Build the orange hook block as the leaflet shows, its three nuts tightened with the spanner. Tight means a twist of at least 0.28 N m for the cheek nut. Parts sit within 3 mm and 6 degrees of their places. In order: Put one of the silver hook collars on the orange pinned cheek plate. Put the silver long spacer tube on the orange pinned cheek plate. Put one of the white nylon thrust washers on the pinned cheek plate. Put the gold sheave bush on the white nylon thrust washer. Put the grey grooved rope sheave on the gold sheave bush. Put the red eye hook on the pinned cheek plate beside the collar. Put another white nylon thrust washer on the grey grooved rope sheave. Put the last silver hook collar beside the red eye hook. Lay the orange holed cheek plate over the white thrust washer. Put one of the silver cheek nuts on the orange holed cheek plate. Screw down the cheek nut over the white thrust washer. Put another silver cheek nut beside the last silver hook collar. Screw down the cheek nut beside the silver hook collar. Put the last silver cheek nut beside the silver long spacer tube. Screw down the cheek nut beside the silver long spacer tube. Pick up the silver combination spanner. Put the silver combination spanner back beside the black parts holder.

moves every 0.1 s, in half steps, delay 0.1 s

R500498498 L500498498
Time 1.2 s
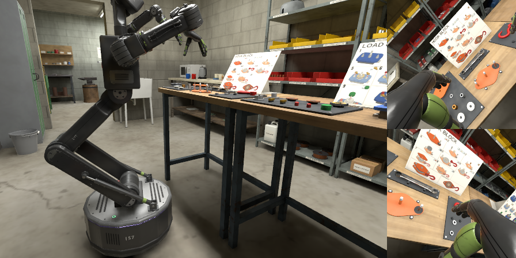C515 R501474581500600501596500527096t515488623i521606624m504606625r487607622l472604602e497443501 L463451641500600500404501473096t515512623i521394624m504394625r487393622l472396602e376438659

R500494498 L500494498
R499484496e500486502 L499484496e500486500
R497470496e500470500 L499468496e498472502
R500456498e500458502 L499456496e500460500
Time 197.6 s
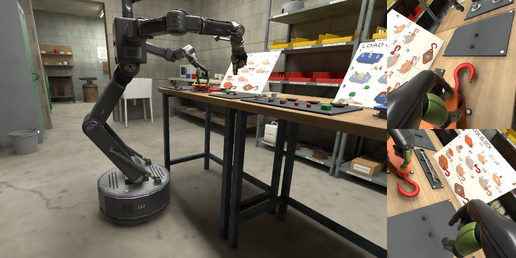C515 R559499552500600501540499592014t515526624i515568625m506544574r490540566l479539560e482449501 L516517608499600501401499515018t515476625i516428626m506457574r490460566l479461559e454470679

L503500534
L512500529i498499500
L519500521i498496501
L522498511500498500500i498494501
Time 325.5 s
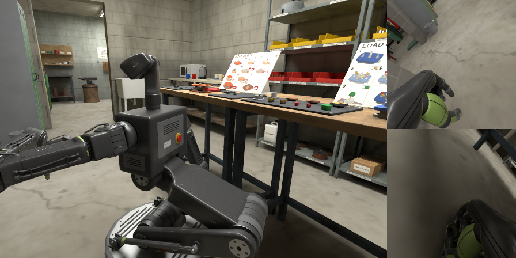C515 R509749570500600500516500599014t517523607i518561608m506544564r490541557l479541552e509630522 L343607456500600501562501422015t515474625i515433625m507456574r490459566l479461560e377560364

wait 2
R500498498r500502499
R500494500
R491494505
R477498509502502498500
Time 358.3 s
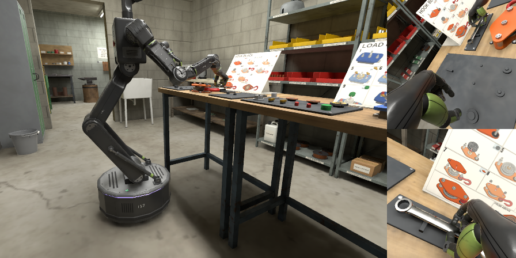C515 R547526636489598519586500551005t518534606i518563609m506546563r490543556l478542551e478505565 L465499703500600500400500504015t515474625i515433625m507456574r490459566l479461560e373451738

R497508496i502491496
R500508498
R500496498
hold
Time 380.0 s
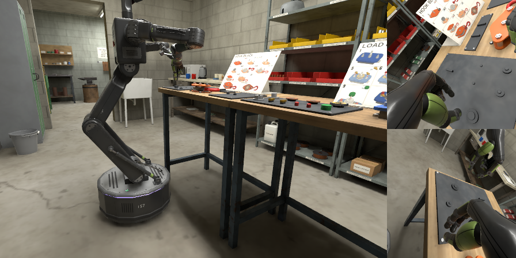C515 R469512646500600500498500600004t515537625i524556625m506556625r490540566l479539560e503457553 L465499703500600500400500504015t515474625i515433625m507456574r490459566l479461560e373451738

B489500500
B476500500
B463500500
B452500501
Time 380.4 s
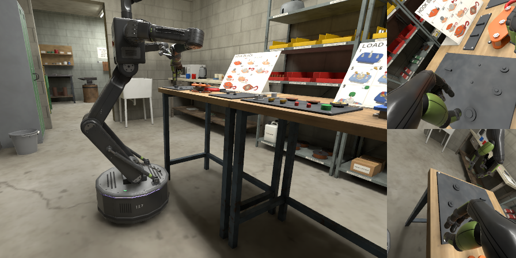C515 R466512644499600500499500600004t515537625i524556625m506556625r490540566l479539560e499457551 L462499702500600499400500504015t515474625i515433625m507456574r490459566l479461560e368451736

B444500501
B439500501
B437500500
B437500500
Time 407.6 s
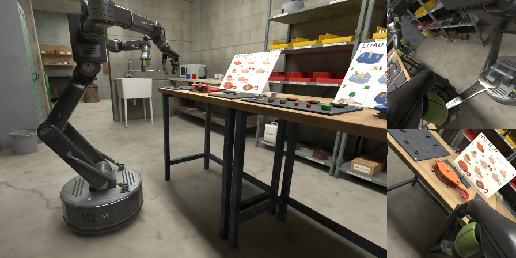C515 R472499550501600500571499571036t515521624i524572625m506572625r490540566l479539560e418448465 L409497664500600500487500599015t515469624i524439626m506439625r490457556l478458551e338451713

B547478480
B552475479
B556474477
B558473476
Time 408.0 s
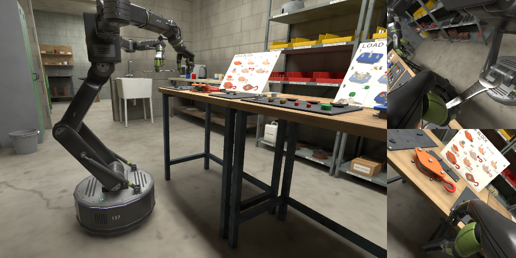C515 R493499541501600500575499566036t515521625i524572625m506572625r490540566l479539560e433448460 L438498659500600500493500600015t515469624i524439626m506439625r490457556l478458551e368451712

B559472475
B560471475
B560471476
B558472476
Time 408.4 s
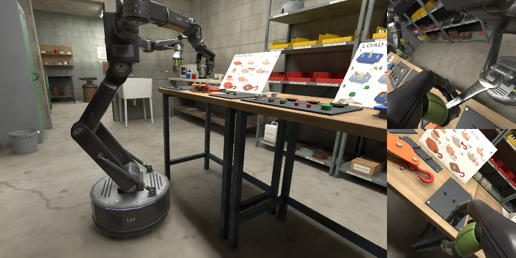C515 R518499528500600500580500561036t515521624i524572625m506572625r490540566l479539560e452448452 L472498650500600500501500600015t515469624i524439626m506439625r490457556l478458551e406451708

B555474477
B552476479
B547478481
B541481483
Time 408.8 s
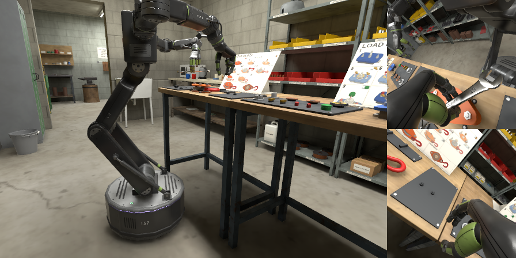C515 R541499515500600500583500555036t515521624i524572625m506572625r490540566l479539560e470448443 L502498639500600500508500600015t515469624i524439626m506439625r490457556l478458551e441451702

B535484485
B529487488
Lt501485495 B522490491
B514494495
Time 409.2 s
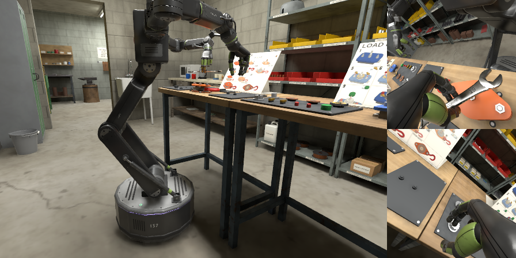C515 R553499506500600500586500552036t515521624i524572625m506572625r490540566l479539560e480448436 L520498632500600500512500599015t515469624i524439626m506439625r490457556l478458551e463451697

B506497498
hold
hold
hold
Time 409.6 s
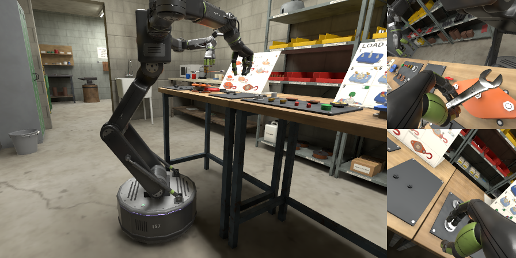C515 R555499505500600500586499551036t515521625i524572625m506572625r490540566l479539560e483448435 L523497631500600500512500599015t515469624i524439626m506439625r490457556l478458551e468451695

hold
hold
hold
hold
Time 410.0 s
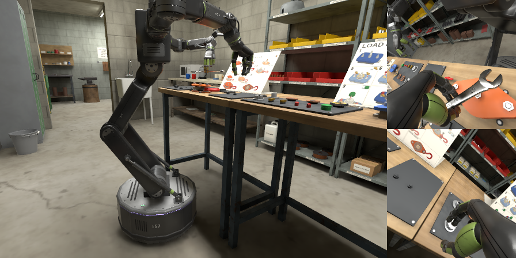C515 R556499505500600500586500551036t515521625i524572625m506572625r490540566l479539560e484448435 L524498631500600500512500599015t515469624i524439626m506439625r490457556l478458551e469451695

hold
hold
L506502489500502500500
L519506475500506500500
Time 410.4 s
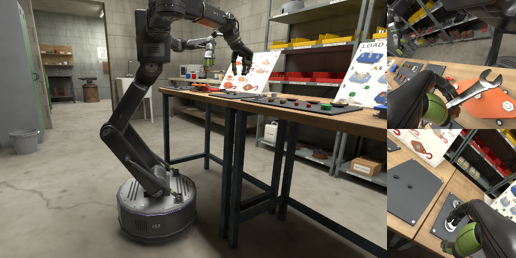C515 R555499505500600500586500551036t515521624i524572625m506572625r490540566l479539560e483448435 L523498631500600500512500599015t515469624i524439626m506439625r490457556l478458551e469451695

L534512457500512500500
L548516442500518500500
L553520436500524500500
L551520436500526498500
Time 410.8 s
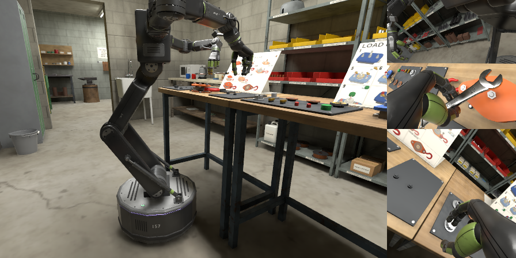C515 R556499505500600500586500551036t515521625i524572625m506572625r490540566l479539560e484448435 L532501621499600500523500597015t515469624i524439626m506439625r490457556l478458551e481453690

L551518436500526498500e584512437
L549520436500526498500e579510432
L551522436498522498500e574512426
L548528440498516500500e562516428
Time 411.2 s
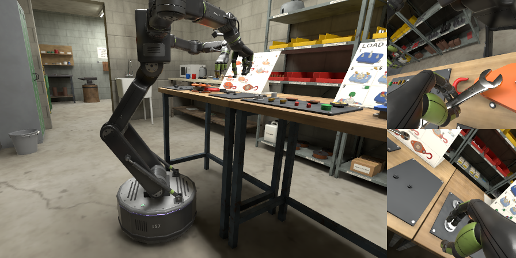C515 R555499505500600500586500551036t515521625i524572625m506572625r490540566l479539560e483447435 L544506607500600500542500591015t515469624i524439626m506439625r490457556l478458551e499456677

L539534450500508500500e544518441
L529536463e530516455
L513530482
L503524495
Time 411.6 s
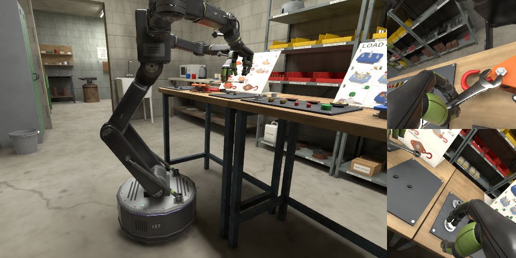C515 R556499504500600500586500551036t515521624i524572625m506572625r490540566l479539560e483448435 L552514597499600500546500589015t515469624i524439626m506439625r490457556l478458551e510460664

L498512500
hold
L498496500500500498500
hold
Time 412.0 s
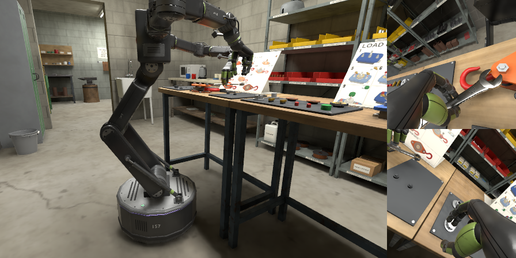C515 R555499505500600500586499551036t515521625i524572625m506572625r490540566l479539560e483448435 L552517597500600500546500589015t515469624i524439626m506439625r490457556l478458551e510462662

hold
L497500507498498500500
L496502511498496500500
L496504511500494500500
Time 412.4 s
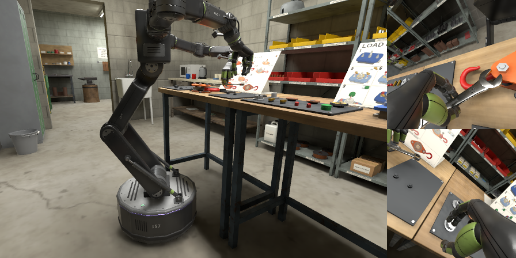C515 R556499504500600500586500551036t515521625i524572625m506572625r490540566l479539560e483448435 L552517597500600500545500589015t515469624i524439626m506439625r490457556l478458551e510462663

L495504509500494498500
L493502507
L491500505
L490498503
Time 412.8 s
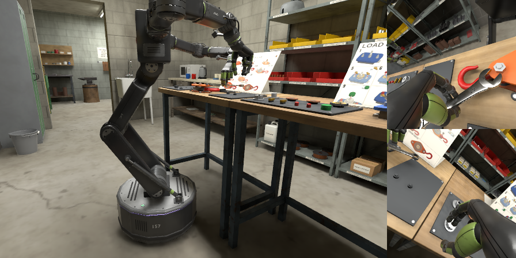C515 R555499505500600500586500551036t515521624i524572625m506572625r490540566l479539560e483448435 L552518599501600500543500590015t515469624i524439626m506439625r490457556l478458551e508462665

L490498503
L490496503
L488496504
L498498502
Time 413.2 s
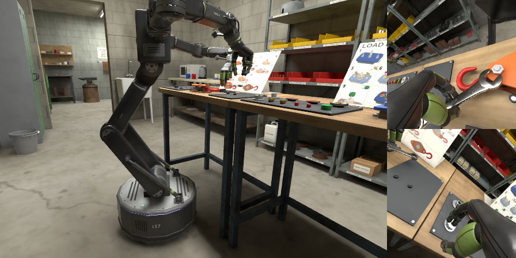C515 R556499505500600500586500551036t515521625i524572625m506572625r490540566l479539560e483448435 L550518599501600499543500590015t514469624i524439626m506439626r490457556l478458551e507463666

hold
hold
hold
hold
hold
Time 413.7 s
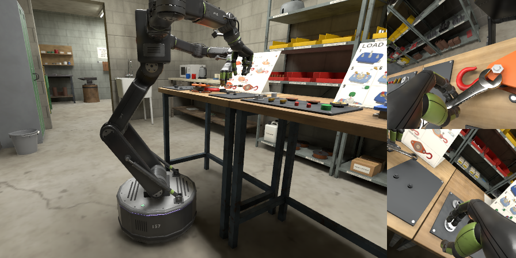C515 R555499505500600500586500551036t515521625i524572625m506572625r490540566l479539560e483448435 L551519599501600500543500590015t515469624i524439626m506439626r490457556l478458551e507463666

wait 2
L498496502
hold
L494496503
L492496503
L490496503
L498498500
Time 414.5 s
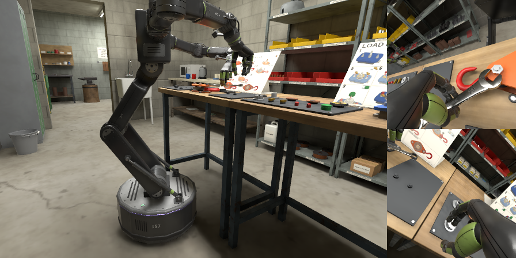C515 R556499504500600500586500551036t515521625i524572625m506572625r490540566l479539560e483448435 L550518599501600499543500590015t514469624i524439626m506439626r490457556l478458551e507463666

hold
hold
hold
hold
L498496502
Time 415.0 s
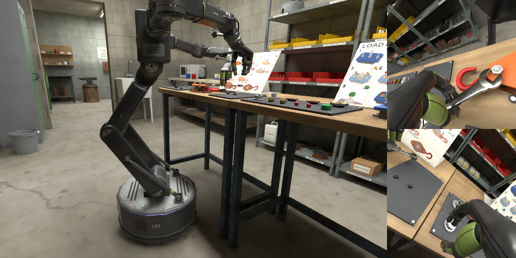C515 R555499505500600500586500551036t515521624i524572625m506572625r490540566l479539560e483448435 L550519599500600500543500590015t515469624i524439626m506439626r490457556l478458551e507463666

hold
L496496503
L494496503
L490496503
L488498504
L486498504
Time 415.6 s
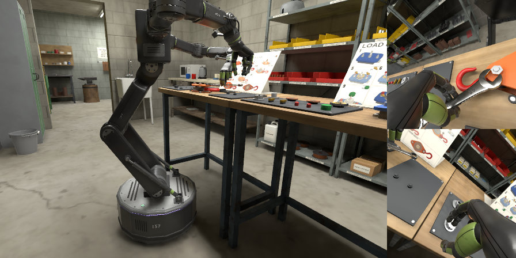C515 R556499504500600500586500551036t515521624i524572625m506572625r490540566l479539560e483448435 L550518599501600499543500590015t515469624i524439626m506439625r490457556l478458551e507463667

L486498504
L486498504
L484498504
L484498504
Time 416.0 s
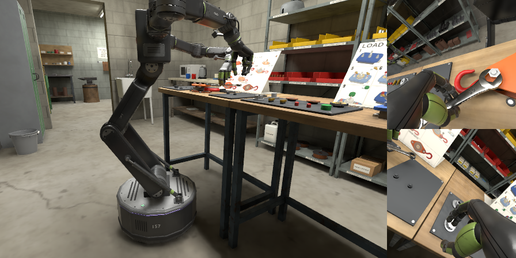C515 R555499505500600500586500551036t515521624i524572625m506572625r490540566l479539560e483448435 L548518599501600499543500590015t515469624i524439626m506439626r490457556l478458551e506463668

L486496504
hold
hold
L496498503
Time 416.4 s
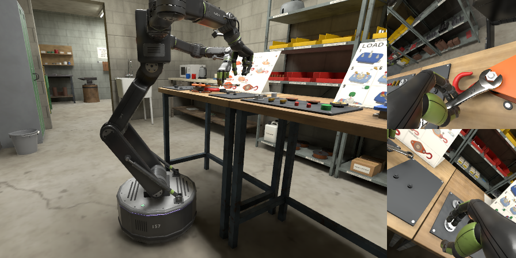C515 R556499505500600500586500551036t515521625i524572625m506572625r490540566l479539560e483448435 L546518600501600499543500590015t515469624i524439626m506439626r490457556l478458551e505463669

hold
L494498499500506500500
L489498492500516500500
L486496484500524500500t503486496i499508497
L483496482500528500500
L483498482500528500500
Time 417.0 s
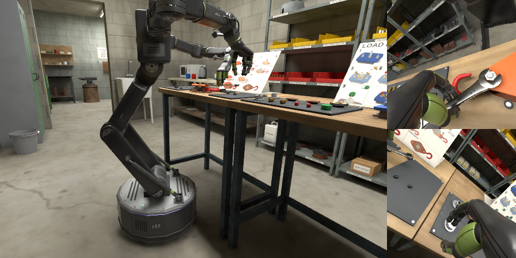C515 R556499505500600500586500551036t515521625i524572625m506572625r490540566l479539560e483448435 L545518598501600499551500586015t515470624i523440626m506440625r490457556l478458551e507463667

L481498483500528500500
L482498487500522500500
hold
L492498497
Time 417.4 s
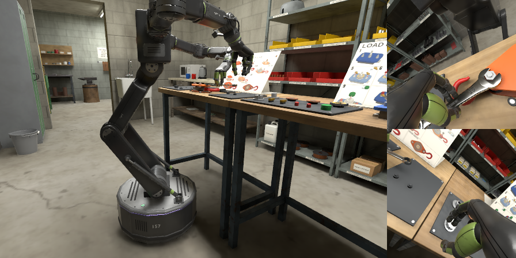C515 R556499505500600500586500551036t515521625i524572625m506572625r490540566l479539560e483448435 L542518594501600499566500575015t515471625i524441625m506441625r490457556l478458551e510464663

hold
hold
L491496495500508502500
L487496492500516502500e512494484
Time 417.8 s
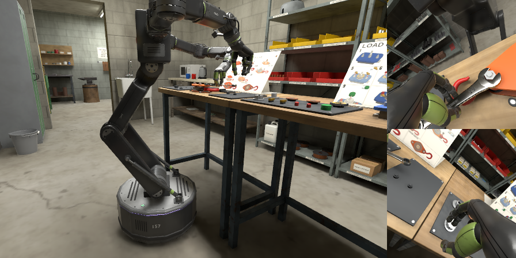C515 R556499505500600500586500551036t515521625i524572625m506572625r490540566l479539560e483448435 L542518594501600499567500574015t516471625i524441625m506441625r490457556l478458551e510464662

L484496488500520500500t501483495i499506498m500503498
L484498490500518500500
L487498492500512500500
hold
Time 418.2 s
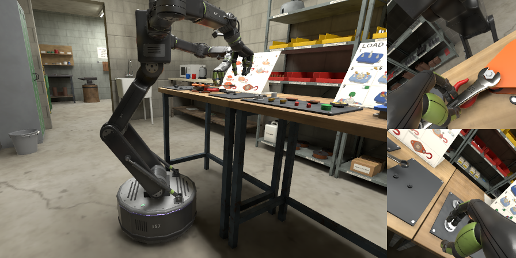C515 R556499505500600500586500551036t515521624i524572625m506572625r490540566l479539560e483448435 L540518592500600500576500566015t516471625i524441625m506441624r490457556l478458551e512463659

hold
hold
L499496504500494500500t500483495m500502500
L503496508500486500500
hold
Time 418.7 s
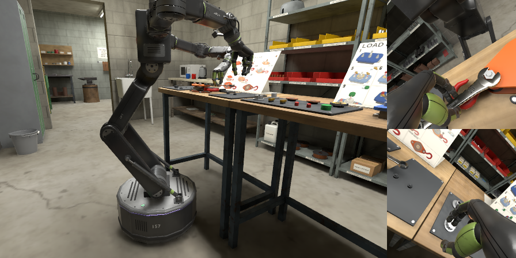C515 R556499505500600500586500551036t515521624i524572625m506572625r490540566l479539560e483448435 L540518592500600500576500565015t516471625i524440625m506441624r490457556l478458551e512463659

L499498504498496500500
Li499507498m500505498
hold
hold
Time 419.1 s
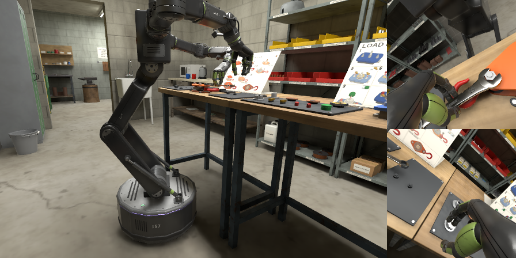C515 R555499504500600500586499551036t515521624i524572625m506572625r490540566l479539560e483448435 L540518592500600499572501569015t515470624i524440625m506440625r490457556l478458551e511463660

L501498504502498500500
L501498506502494500500
L503496504
L504496499
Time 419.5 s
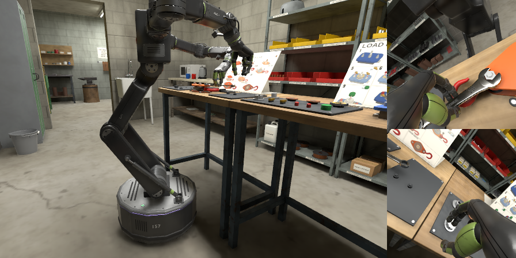C515 R555499505500600500586500551036t515521625i524572625m506572625r490540566l479539560e483448435 L541518593500600500570500571015t515470624i524439626m507440625r490457556l478458551e511463661

L506496497
L507496495
L509496495
L510498497
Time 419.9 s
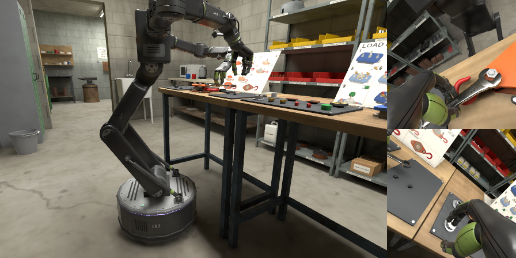C515 R555499505500600500586500551036t515521625i524572625m506572625r490540566l479539560e483448435 L543518592500600500570500571015t515470624i524439626m507440625r490457556l478458551e512463659

L508498497
L507498495
L507496495
L510496497
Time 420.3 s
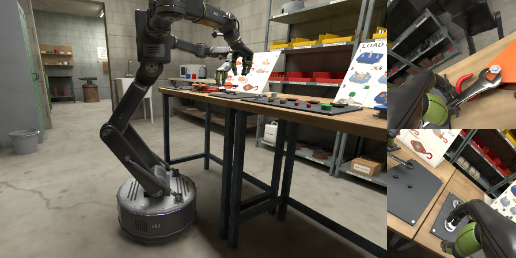C515 R555499505500600500586500551036t515521625i524572625m506572625r490540566l479539560e483448435 L545518591500600500570500571015t515470624i524439626m507440625r490457556l478458551e513464657

L510496497
L507498495
L508498497
L508498497
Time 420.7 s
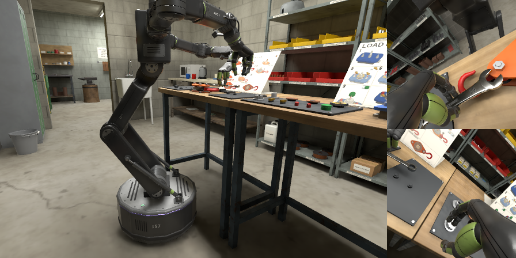C515 R556499505500600500586500551036t515521624i524572625m506572625r490540566l479539560e483448435 L547518590500600500570500571015t515469624i524439626m507439626r490457556l478458551e514464655

L508496497
L507496495
L507496495
L508498497
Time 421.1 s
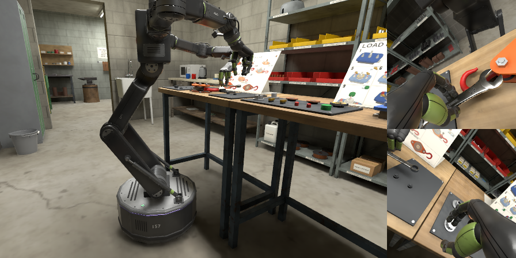C515 R555499505500600500586500551036t515521624i524572625m506572625r490540566l479539560e483448435 L550518589500600500570500571015t515469624i524439626m507439626r490457556l478458551e515464653

L508498497
hold
L500496500
hold
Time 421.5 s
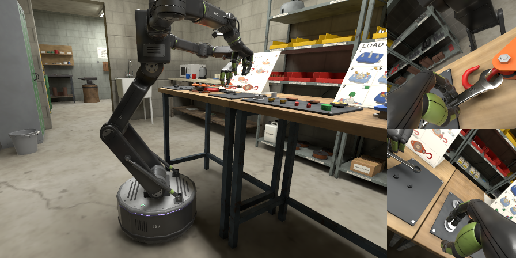C515 R556499504500600500586500551036t515521624i524572625m506572625r490540566l479539560e483448435 L551518588500600500570500571015t515469624i524439626m507439626r490457556l478458551e516464651

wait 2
Lt503485495m499506497
hold
L496496503
hold
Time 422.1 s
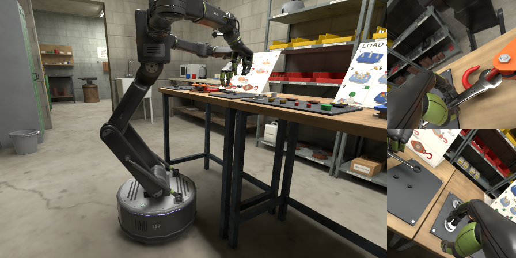C515 R555499505500600500586500551036t515521624i524572625m506572625r490540566l479539560e483448435 L551518588500600500570500571015t516469624i524439626m506439625r490457556l478458551e516464650

hold
L496494503
L496488503
L496482503498496500500e503484504
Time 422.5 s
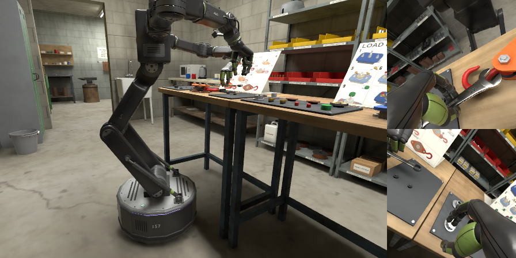C515 R555499505500600500586500551036t515521624i524572625m506572625r490540566l479539560e483448435 L551518588500600500570500571015t516469624i524439626m506439625r490457556l478458551e516463651

L496476503498492500500e498486510
L495470507500486498500e495484519
L492466513500480498500e488486530
L487468522500472500500
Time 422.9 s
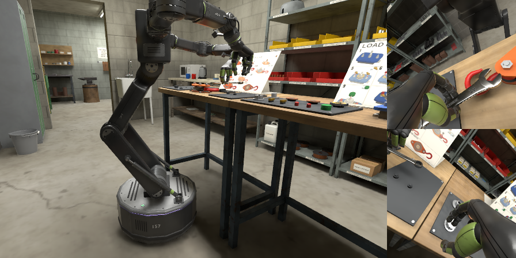C515 R556499505500600500586500551036t515521624i524572625m506572625r490540566l479539560e483448435 L551514588500600500566500575015t516469624i524439626m506439625r490457556l478458551e515461654

L486474526500466500500t501485496
L486482526500462500500
L486486526500462500500
L484490527500462500500
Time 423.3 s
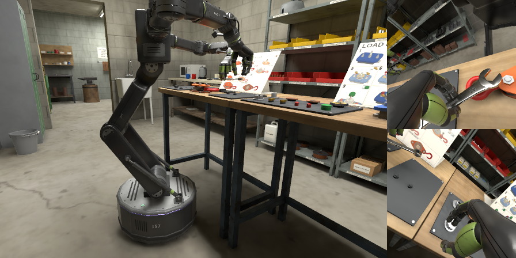C515 R555499505500600500586500551036t515521625i524572625m506572625r490540566l479539560e483448435 L548509593501600500546500589015t516469624i524439626m506439625r490457556l478458551e510459664

L486494526500462500500
L485496524498462500500e462490544
L487496524498462500500
L487496522500462500500
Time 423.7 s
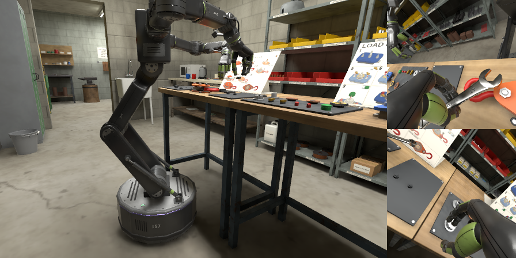C515 R555499505500600500586500551036t515521625i524572625m506572625r490540566l479539560e483448435 L546508598500600500520500598015t516469624i524439626m506439625r490457556l478458551e502457674

L487496522500462500500
L489496522500462500500
L489496522500462500500
L489498520500464500500
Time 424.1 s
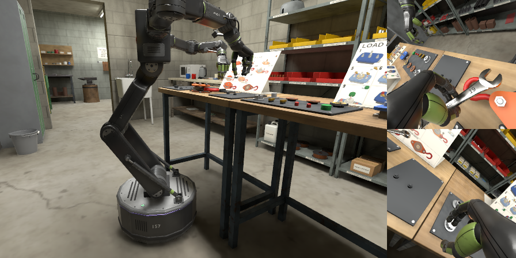C515 R555499505500600500586500551036t515521625i524572625m506572625r490540566l479539560e483447435 L544507603500600500491500600015t516469624i524439626m506439625r490457556l478458551e494456682

L489498522500462500500
L491498522500462500500
L493496521500462500500e472486518
L493496521500462500500e474486516
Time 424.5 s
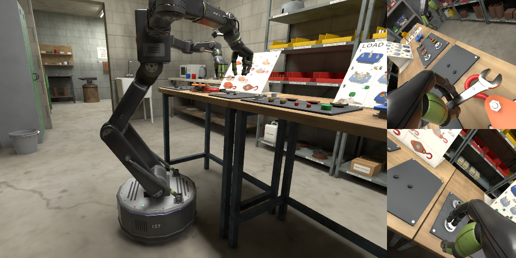C515 R555499505500600500586500551036t515521625i524572625m506572625r490540566l479539560e483447435 L542507607500600500464500593015t516469624i524439626m506439625r490457556l478458551e486454687

L493496521500462500500e476490514
L495498521500462500500
L495498521500462500500
L497498521500462500500
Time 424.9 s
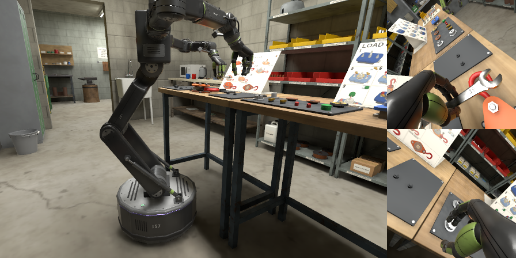C515 R555499505500600500586500551036t515521625i524572625m506572625r490540566l479539560e483448435 L541507612500600500439500579015t516469624i524439626m506439625r490457556l478458551e481452690

L497498521500462500500
L499498522500462500500
L499498520500462500500
L499498522500462500500t500485495
